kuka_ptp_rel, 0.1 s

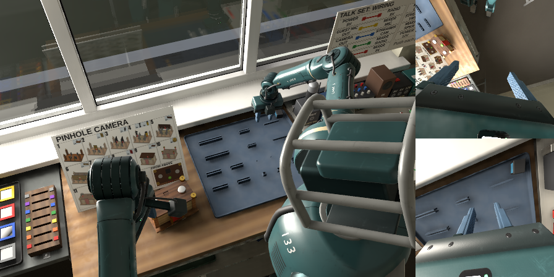R joints 15 95 -61 79 -78 41 44, 267 -658 94, 6 -9 -99, -88 -48 -1, 42. L joints 122 34 -79 93 -60 115 -112, 390 147 567, 0 0 -100, 0 100 0, 110. Torso joints 499. Base. Camera 171 393 1226, 19 -60 -77, -96 -28 -2

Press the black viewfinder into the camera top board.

R: PTP_REL {A1 -0.26, A2 -1.39, A3 -1.06, A4 -5.68, A5 5.34, A6 -0.09, A7 -6.23}
